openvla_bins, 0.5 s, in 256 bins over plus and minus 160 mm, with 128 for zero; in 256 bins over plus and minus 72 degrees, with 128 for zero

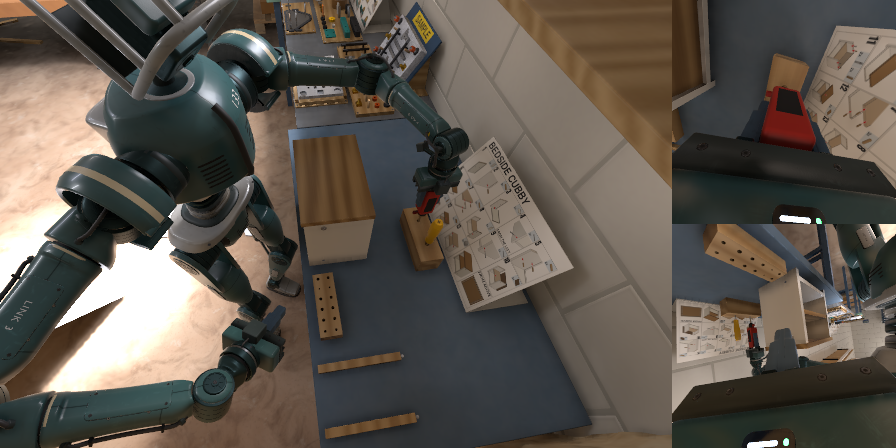R -123 193 675, 36 -39 85, -92 -30 25, 0. L 262 -68 889, -1 56 83, 98 -17 13, 42. Base. Camera 1712, 1 -53 -85

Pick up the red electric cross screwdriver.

128 128 128 128 128 128 1 129 98 82 128 128 128 48 128 128 128
